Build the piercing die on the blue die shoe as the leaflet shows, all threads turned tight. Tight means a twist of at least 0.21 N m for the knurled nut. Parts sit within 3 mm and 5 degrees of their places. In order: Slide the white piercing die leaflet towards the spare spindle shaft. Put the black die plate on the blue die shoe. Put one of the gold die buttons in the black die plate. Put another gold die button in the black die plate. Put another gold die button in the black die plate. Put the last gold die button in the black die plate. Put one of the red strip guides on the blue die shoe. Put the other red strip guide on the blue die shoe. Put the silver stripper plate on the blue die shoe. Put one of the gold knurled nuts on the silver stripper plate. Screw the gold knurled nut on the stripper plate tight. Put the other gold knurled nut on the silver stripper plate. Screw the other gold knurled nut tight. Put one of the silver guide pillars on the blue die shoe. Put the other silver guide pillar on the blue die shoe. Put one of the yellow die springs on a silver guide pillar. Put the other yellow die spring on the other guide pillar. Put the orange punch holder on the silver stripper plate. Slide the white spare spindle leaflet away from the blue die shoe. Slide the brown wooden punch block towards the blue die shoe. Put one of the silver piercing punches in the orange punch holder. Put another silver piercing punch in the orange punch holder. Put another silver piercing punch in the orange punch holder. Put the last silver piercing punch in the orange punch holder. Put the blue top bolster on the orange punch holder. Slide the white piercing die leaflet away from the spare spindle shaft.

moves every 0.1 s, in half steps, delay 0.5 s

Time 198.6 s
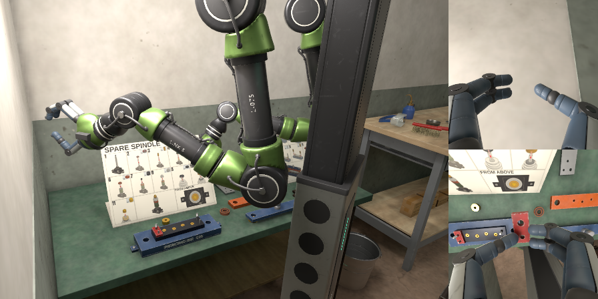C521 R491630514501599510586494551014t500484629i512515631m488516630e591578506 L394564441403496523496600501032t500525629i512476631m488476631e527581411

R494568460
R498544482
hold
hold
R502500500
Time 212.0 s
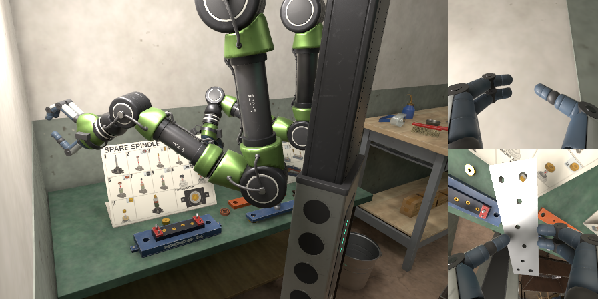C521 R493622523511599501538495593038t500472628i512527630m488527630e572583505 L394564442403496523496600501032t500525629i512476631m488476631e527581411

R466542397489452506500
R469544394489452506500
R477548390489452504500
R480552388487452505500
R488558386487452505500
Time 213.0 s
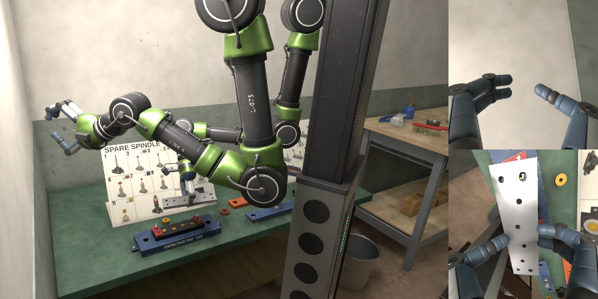C521 R476642482506600495470507595038t500472628i512527630m488527630e555584510 L394564441403496523496600501032t500525629i512476631m488476631e527581411

hold
hold
hold
R488496523
R475496546498500500500
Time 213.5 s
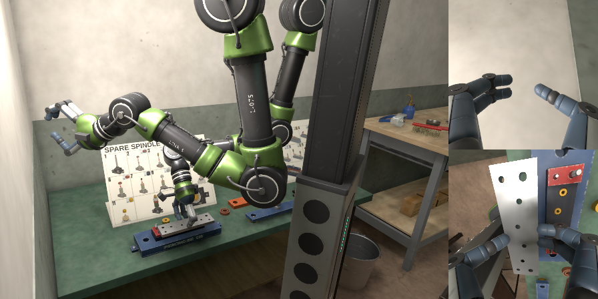C521 R476654468506599490452511587038t500472628i512527630m488527630e546583508 L394564441403496523496600501032t500525629i512476631m488476631e527581411

R463500567
R459504576498500498500
R465506567t500521487m500487495
R475504548
R489504527
R495506513
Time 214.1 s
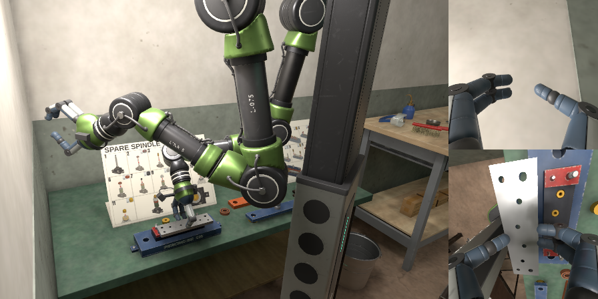C521 R474655471506599490452512587038t500472628i512527630m488527630e545582508 L394564441403496523496600501032t500525629i512476631m488476631e527581411

R501506504
R500506502
R502506500
R500508500
R500508500
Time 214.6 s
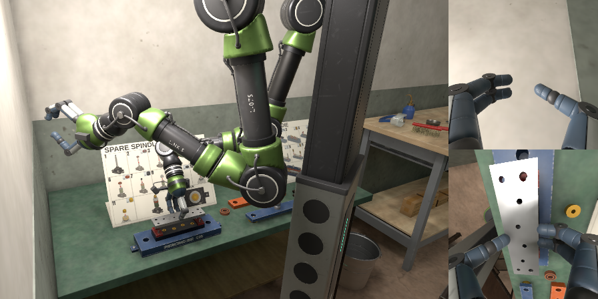C521 R467657483506599488452513587038t500472628i512528630m488528630e539581510 L393564442403496523496600501032t500525629i512476631m488476631e527581411

R502508500
R502504502
hold
hold
R502496500
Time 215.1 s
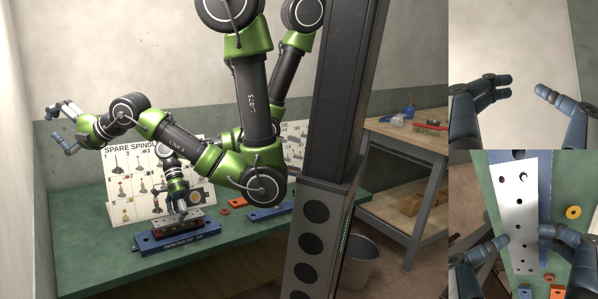C521 R467659484506599488452513587038t500472628i512528630m488528630e538581510 L394564441403496523496600501032t500525629i512476631m488476631e527581411

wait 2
R502504500
R502512500
R502514502
R502510502
R502504502
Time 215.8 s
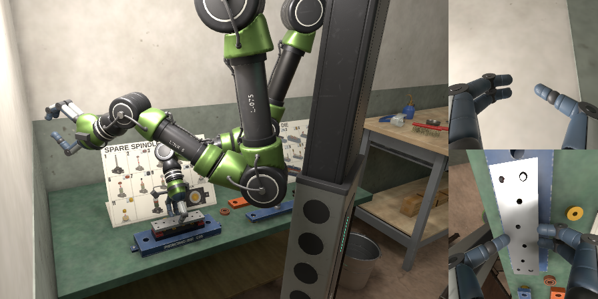C521 R467661484506599489452513587038t500472628i512528630m488528631e537581510 L394564441403496523496600501032t500525629i512476631m488476631e527581411

hold
R502498500
hold
hold
R502502500t500511494i500493498m500493498
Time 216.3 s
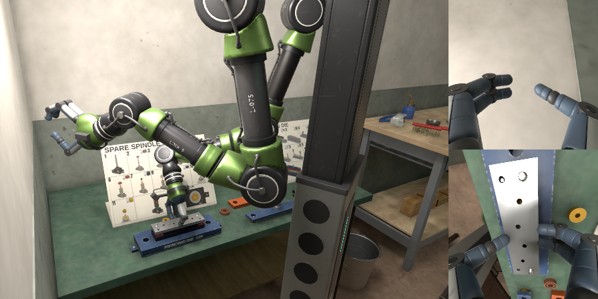C521 R467664484506599489452513587038t500472628i512528630m488528631e536581510 L394564441403496523496600501032t500525629i512476631m488476631e527581411

Rt500501500i500499500m500499500
Rt500498500i500501500m500501500
Rt500497500i500503500m500503500
Rt500496502i500504500m500504500
Rt500491509i500509507m500508507
Rt500491511i500507507
Rt500491510i500505506m500505506
Rt500495504
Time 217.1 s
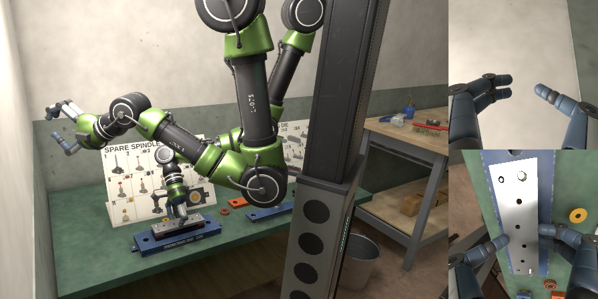C521 R467664484506599489452513587040t500472628i512528631m488529631e536580510 L394564441403496523496600501032t500525629i512476631m488476631e527581411

Rt500499500
Rt500502498
hold
hold
R502478500
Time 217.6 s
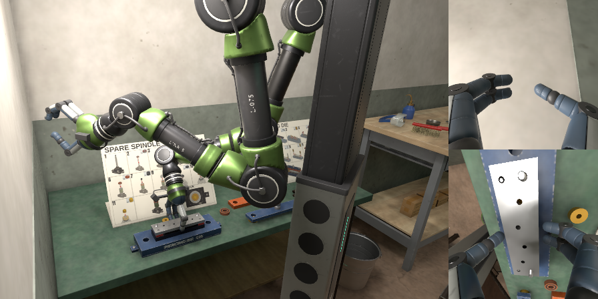C521 R467664484506599488452513587060t500461638i512538637m488538638e535580510 L394564441403496523496600501032t500525629i512476631m488476631e527581411

R502456500
R502440500
R504442501
R502458502
hold
R502492500
hold
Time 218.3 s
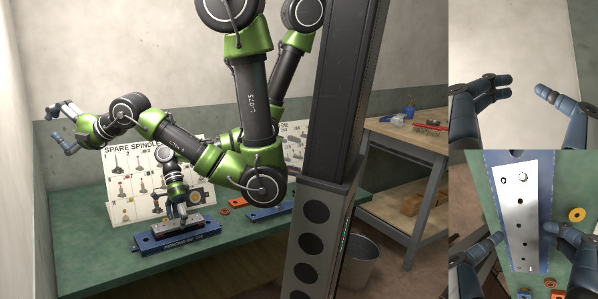C521 R467661484506599488452513587060t500461637i512538639m488538639e537581510 L394564441403496523496600501032t500525629i512476631m488476631e527581411

hold
R502498500t500498501i500501501m500501501
Rt500489506i500510506m500510506
Rt500477509i500519508m500520508
Rt500471507i500525507m500525507
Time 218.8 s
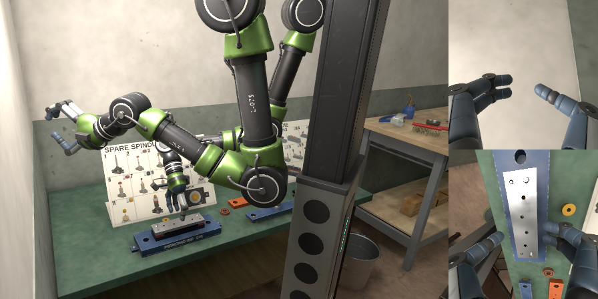C521 R467654484506599489452513587060t500461637i512538639m488538639e539581510 L394564441403496523496600501032t500525629i512476631m488476631e527581411

Rt500477502i500521503m500521503
Rt500487499
Rt500494499i500508499m500508499
hold
hold
R487494517502512502500t500509500i500491500m500491500
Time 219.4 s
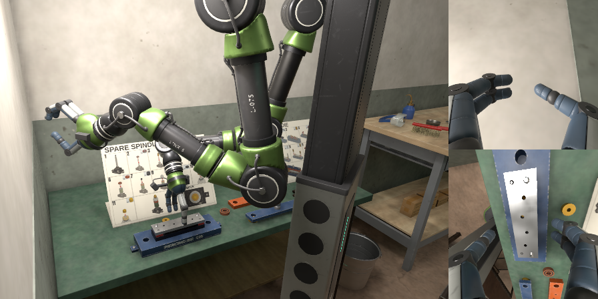C521 R467654484506599489452513587103t500438646i512558647m488559647e539581510 L394564441403496523496600501032t500525629i512476631m488476631e527581411

R471488537505526503500t500512500i500488500m500488500
R451488559509544504500t500511500i500489500m500489500
R440494574513558505500t500510499i500490499m500490499
R439514578515564505500t500511500i500489500m500489500
R446534573517562505500t500511500i500489500m500489500
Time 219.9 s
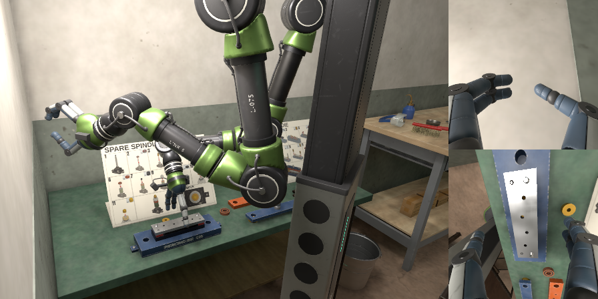C521 R467654484506599489452513587126t500424645i512573647m488573647e539581510 L394564441403496523496600501032t500525629i512476631m488476631e527581411

R464552553513546503500t500512500i500488500m500488500
R482558530509528502500t500511500i500488500m500489500
R495544513t500511500i500488500m500488500
R501524504t500511500i500488500m500488500
Rt500512500i500488500m500488500
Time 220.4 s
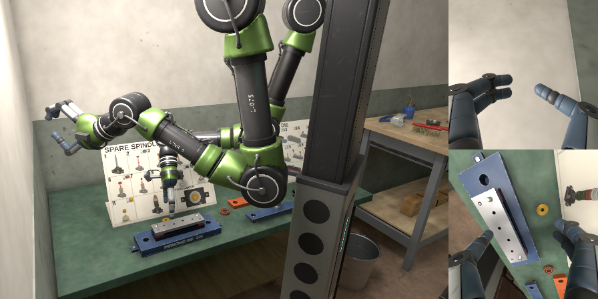C521 R457653495502600494480506598096t500442646i512555647m488555647e538581512 L394564441403496523496600501032t500525629i512476631m488476631e527581411

Rt500508500i500499500m500498500
R502500500t500508498i500493499m500493499
Rt500503500i500496500m500496500
Rt500508498i500493499m500493499
Rt500519495i500486497m500486497
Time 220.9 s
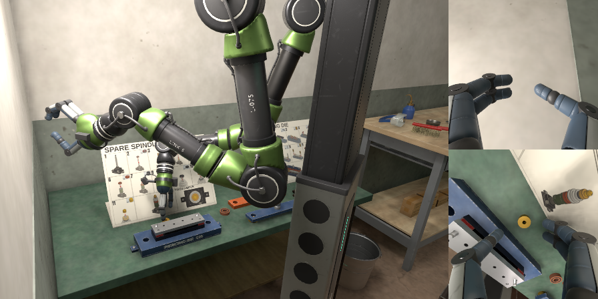C521 R453662503500600500501500600060t500460646i512537647m488538647e535580513 L394564441403496523496600501032t500525629i512476631m488476631e527581411

Rt500505499i500496499m500496499
Rt500494502i500504501m500503501
Ri500507502m500507502
hold
hold
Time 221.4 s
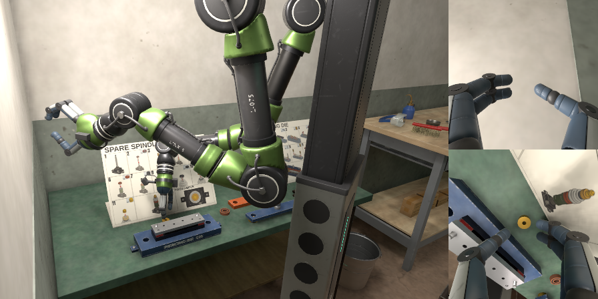C521 R453663503500600500501500600040t500471645i512528646m488528646e535580513 L394564441403496523496600501032t500525629i512476631m488476631e527581411

hold
R502516500
R502534500
R502546500
R502548500
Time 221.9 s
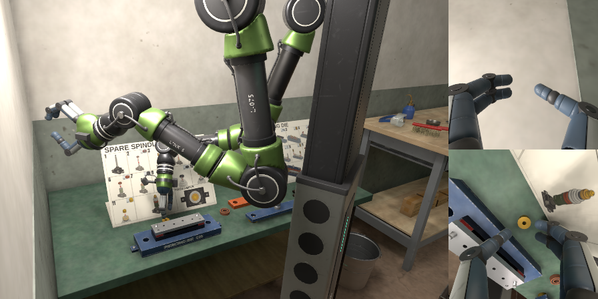C521 R453663503500600500501500600039t500472645i512528647m488528647e535580513 L394564441403496523496600501032t500525629i512476631m488476631e527581411

R502540502
R502530502
hold
hold
hold
R502500500
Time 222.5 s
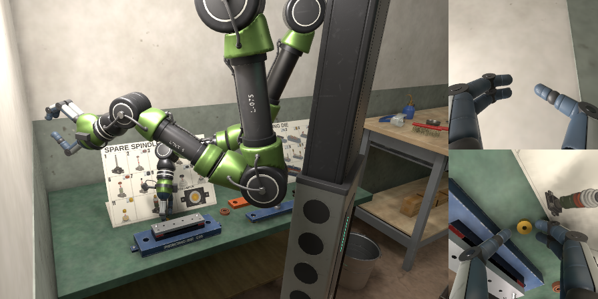C521 R453669502500600500501500600039t500471645i512528647m488528647e532579513 L394564441403496523496600501032t500525629i512476631m488476631e527581411

Rt500505500i500495500m500495500
hold
Rt500505500i500495500m500495500
Rt500505500i500495500m500495500
Rt500505500i500495500m500495500
Rt500505500i500495500m500495500
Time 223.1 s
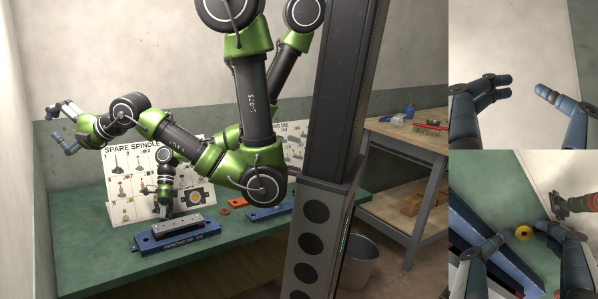C521 R453673503500600500501500600039t500472645i512528647m488528647e530579513 L394564441403496523496600501032t500525629i512476631m488476631e527581411

Rt500505500i500495500m500495500
Rt500499500i500498500m500499500
Rt500503499i500498499m500497499
Rt500507497i500495498m500495498
Rt500510497i500494498m500494498
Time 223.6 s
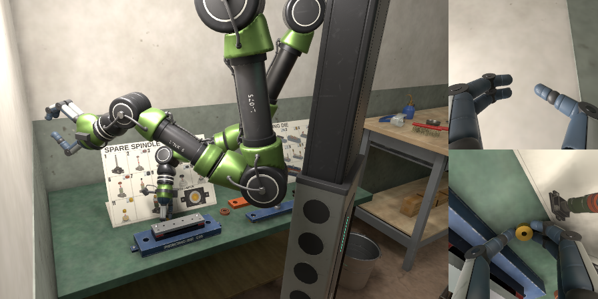C521 R453673503500600500501500600023t500480645i512520647m488520647e530579514 L394564441403496523496600501032t500525629i512476631m488476631e527581411

Ri500494498m500494498
Ri500493498m500493498
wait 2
R502484500
R502468498
R499440494500494500500
R495420485502484500500
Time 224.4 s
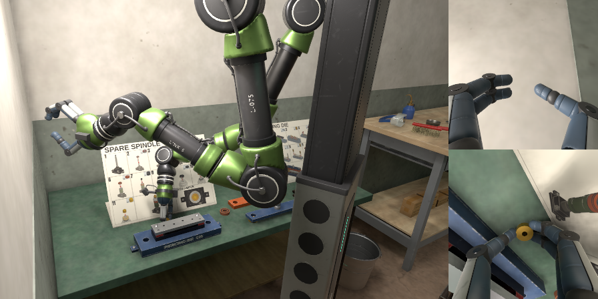C521 R453673503500600500501500600019t500482645i512518647m488518647e530579514 L394564441403496523496600501032t500525629i512476631m488476631e527581411

R489416470502468502500
R487426456502454500500
R486440442500444500500
R486446435500438498500
R492450426500438498500
R499452420500438500500
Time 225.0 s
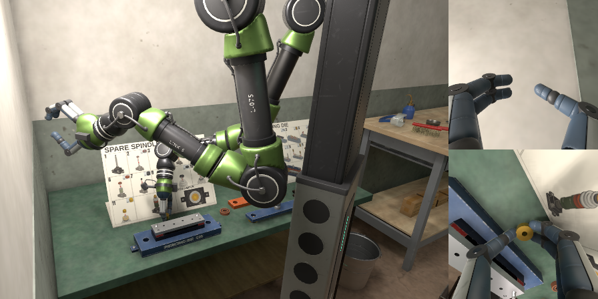C521 R452665502500600500498500600019t500482645i512518647m488518647e533580513 L394564441403496523496600501032t500525629i512476631m488476631e527581411

R505466417498438500500
R508484423498442500500
R508512443500458498500
R506530468500476498500
R505528487
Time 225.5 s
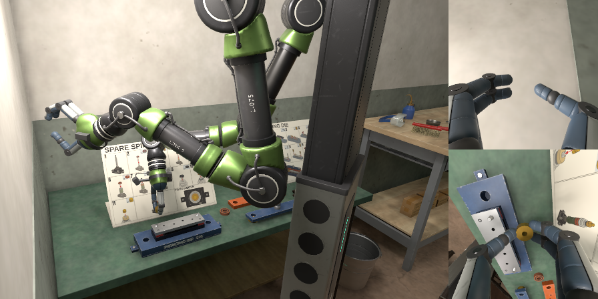C521 R449652490499600501461499592019t500482645i512518647m488518647e527578510 L394564441403496523496600501032t500525629i512476631m488476631e527581411

R503516497
hold
hold
hold
hold
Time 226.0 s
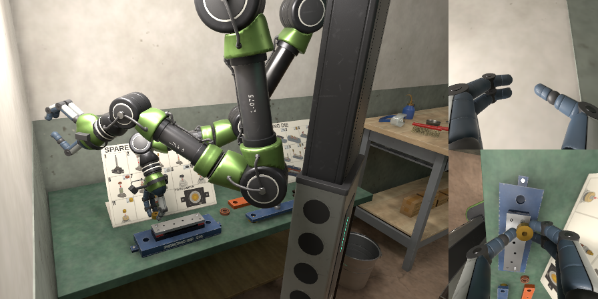C521 R450651476500600500431500572019t500482645i512518647m488518647e520575504 L394564441403496523496600501032t500525629i512476631m488476631e527581411

hold
R502502500
R502506500
R502508500
R502510500
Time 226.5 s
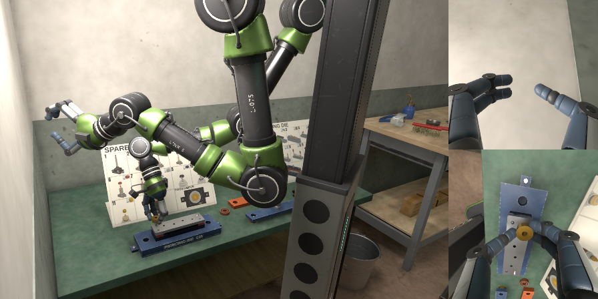C521 R450653476500600500430500572019t500482645i512518647m488518647e519574503 L394564441403496523496600501032t500525629i512476631m488476631e527581411

R502510500500500502500
R502508500
R502508502
R502510502
hold
hold
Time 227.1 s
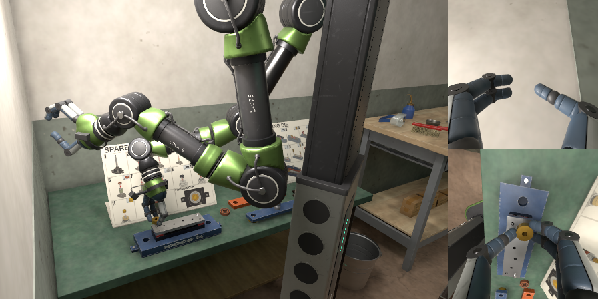C521 R450654476500600500430500572019t500482645i512518647m488518647e519574503 L394564441403496523496600501032t500525629i512476631m488476631e527581411

R502500500
hold
hold
Rt500504499i500497499m500496499
Rt500499500i500499500m500499500
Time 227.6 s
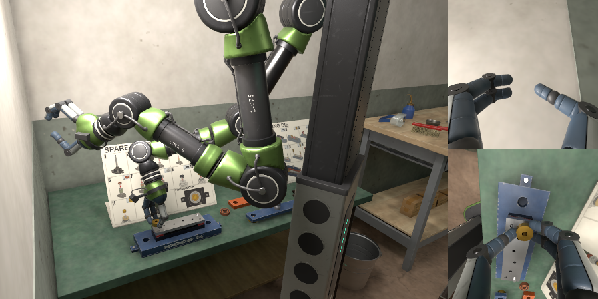C521 R450657476500600500430500571019t500482645i512518647m488518647e518574503 L394564441403496523496600501032t500525629i512476631m488476631e527581411

Rt500498500i500502500m500502500
Rt500497500i500503500m500503500
Rt500497500i500504500m500504500
Rt500493500i500508500m500508500
Rt500485500i500515500m500515500
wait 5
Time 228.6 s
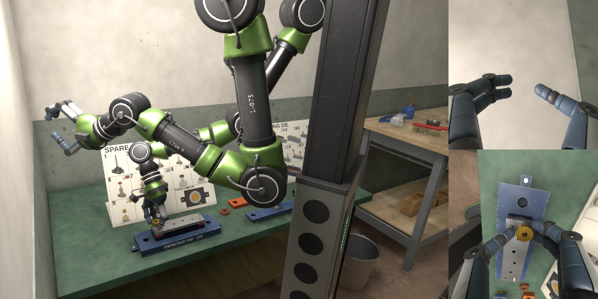C521 R450657476499600500430499572029t500476645i512523647m488523647e519574503 L394564441403496523496600501032t500525629i512476631m488476631e527581411

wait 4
R504498501
hold
hold
hold
R486496503
R471494506
R463494510
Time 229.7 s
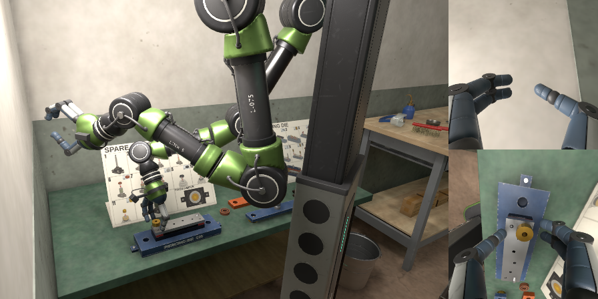C521 R450657476499600500430499572055t500464645i512536647m488536647e519574503 L394564441403496523496600501032t500525629i512476631m488476631e527581411

R466496513
R468498515
R469498517
R474498522
R477498527t500504500
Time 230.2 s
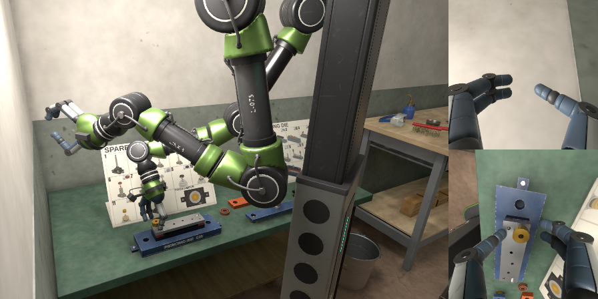C521 R447656476499600500430499572055t500464645i512536647m488536647e517573503 L394564441403496523496600501032t500525629i512476631m488476631e527581411

R487500533t500506500
R496500538t500508500
R510500539t500508499
R524500538t500506499
R533500530
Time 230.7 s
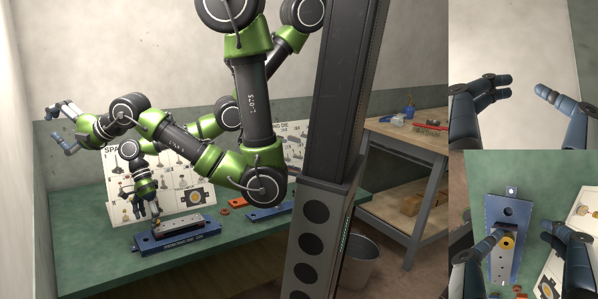C521 R440656479499600500430500572060t500458646i512536647m488536647e508568503 L394564441403496523496600501032t500525629i512476631m488476631e527581411

R536500517t500499500
R535500503t500497501
R535500493t500495501
R531502483t500494501
R528502476t500492501
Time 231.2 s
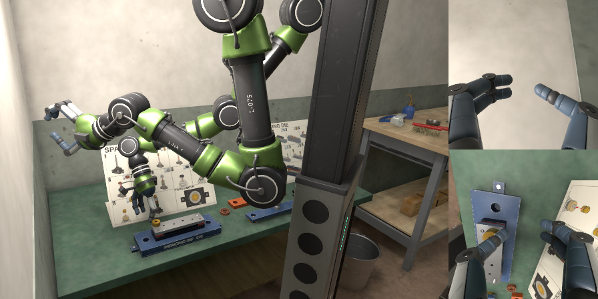C521 R439656486499600500431500572050t500468645i512536647m488536647e507568506 L393564442403496523496600501032t500525629i512476631m488476631e527581410

R520502467t500489501
R508500461t500487501
R494498460t500487501
R482498463
R474500475
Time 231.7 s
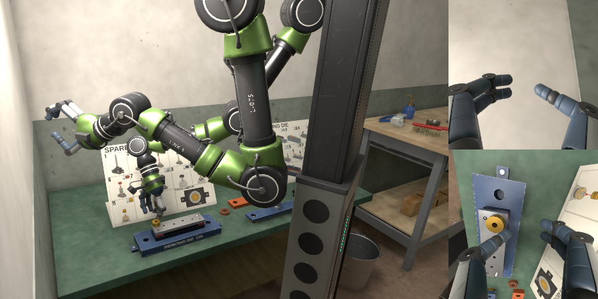C521 R446656487499600500430499572046t500472644i512536647m488536647e515572507 L394564442403496523496600501032t500525629i512476631m488476631e527581411

R471500488t500503500
R471500500t500505500
R473496508t500506500
R477496517t500507500
R481498527t500508500
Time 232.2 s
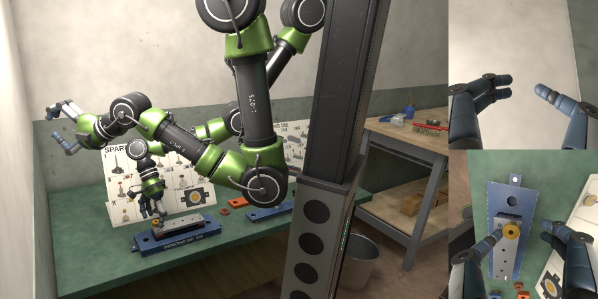C521 R446656480499600500430499571061t500458646i512536647m488536647e515572504 L394564441403496523496600501032t500525629i512476631m488476631e527581410

R489498533t500510499
R500500539t500511499
R515500540t500510499
R528500535t500505499
R534500524t500501500
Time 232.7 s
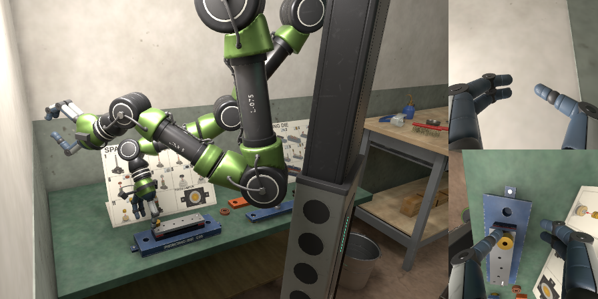C521 R440656479499600500430500572061t500457646i512536647m488536647e508568503 L394564441403496523496600501032t500525629i512476631m488476631e527581410

R535500511t500498500
R535500501t500496501
R533500491t500494501
R531500481t500492501
R523500473t500490501
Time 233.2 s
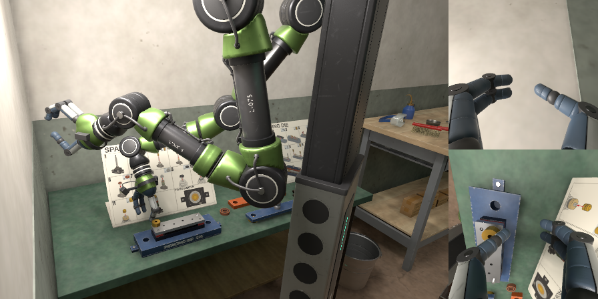C521 R440656486499600500431500572048t500470645i512536647m488536647e508568506 L394564442403496523496600501032t500525629i512476631m488476631e527581410

R513500465t500488501
R502500461500500500500t500488501
R488498462t500491501
R479500468
R473500481t500501500
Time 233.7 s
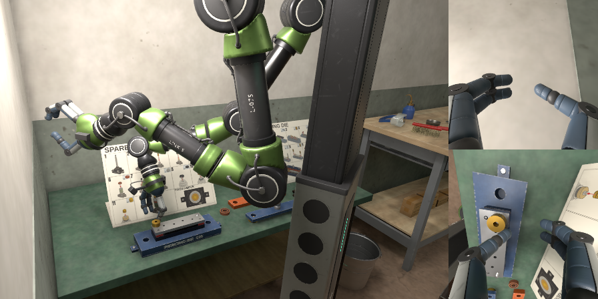C521 R446656486500600500430500572047t500471644i512536647m488536647e516572507 L394564442403496523496600501032t500525629i512476631m488476631e527581411

R472500492t500504500
R472498504t500505500
R474496512t500506500
R478496521t500507499
R482498530t500509499
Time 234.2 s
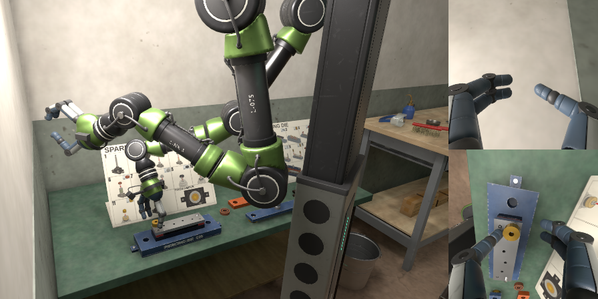C521 R445657479500600500430500571060t500458646i512536647m488536647e514572504 L394564441403496523496600501032t500525629i512476631m488476631e527581410

R494500538t500510499
R505500542t500510499
R520500539t500507499
R531500530
R534500517t500499500
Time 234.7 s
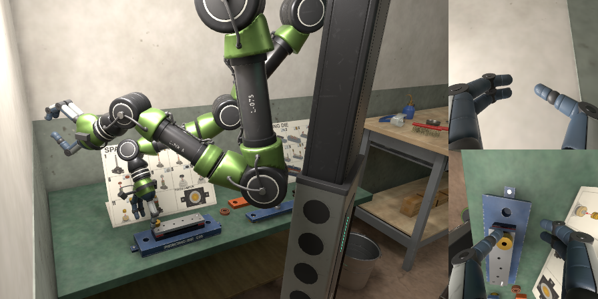C521 R440656480500600500430500572060t500458646i512536647m488536647e507567503 L394564441403496523496600501032t500525629i512476631m488476631e527581410

R536500507t500497500
R534500495t500496501
R532500487t500494501
R528500478t500492501
R520500469t500490502
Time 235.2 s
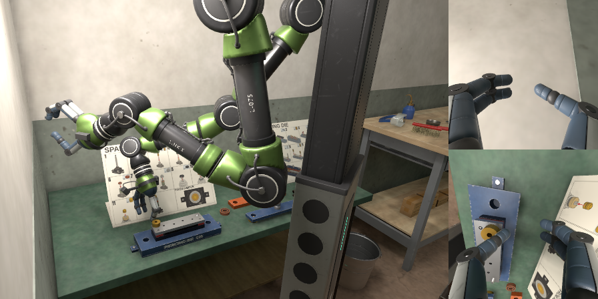C521 R441657487500600500430500572049t500470645i512536647m488536647e508568506 L394564442403496523496600501032t500525629i512476631m488476631e527581410

R509500463t500488502
R496498460t500488501
R482498465t500492500
R476498472
R472500485t500502500
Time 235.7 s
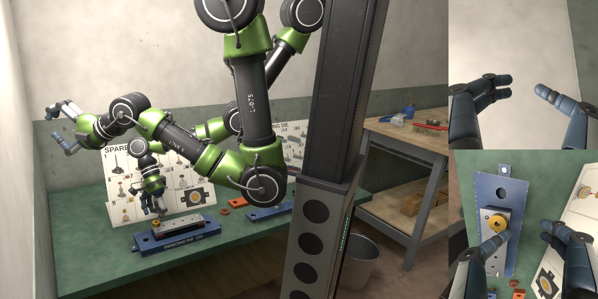C521 R447657486500600500430500571048t500471644i512536647m488536647e516572507 L394564442403496523496600501032t500525629i512476631m488476631e527581411

R471500496t500505500
R473498506t500506500
R475496516t500506500
R481498525t500508500
R487498533t500509499
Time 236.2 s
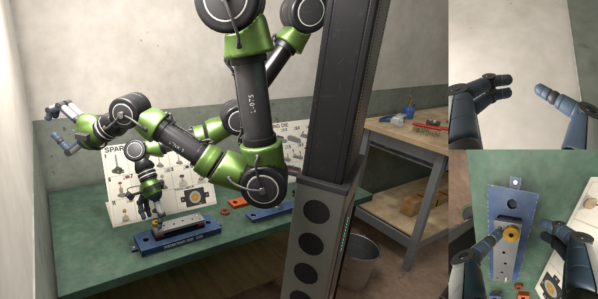C521 R445657479500600500430500571061t500458646i512536647m488536647e513571504 L393564441403496523496600501032t500525629i512476631m488476631e527581410

R498500539t500510499
R511500543t500511499
R526500537t500507499
R532500528
Rt500498500
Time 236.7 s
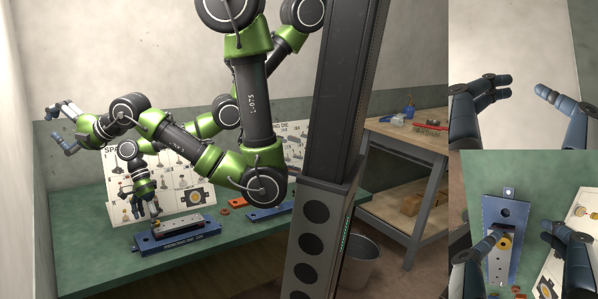C521 R439657480500600500430500572061t500458646i512536647m488536647e506567503 L394564441403496523496600501032t500525629i512476631m488476631e527581410

R513498505t500496501
Rt500495501
R502500500t500494501
Rt500493501
Rt500492501
